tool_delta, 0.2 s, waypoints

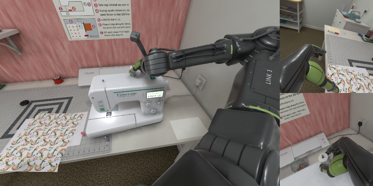R -30 262 468, -64 65 40, 52 -1 85, 13, tips 15 28 124, 15 67 125, 6 45 63, -10 43 56, -22 42 51. L -569 432 91, -33 62 71, 91 1 42, 96, tips 15 12 123, 21 -106 124, 4 -106 125, -13 -107 122, -28 -104 102. Base. Head -35 42. Camera 596, 0 67 75, 100 0 0

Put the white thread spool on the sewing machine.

R500500500500500500498t500499500i500501500m500500500r500500500l501499501 L500500500 B500500500
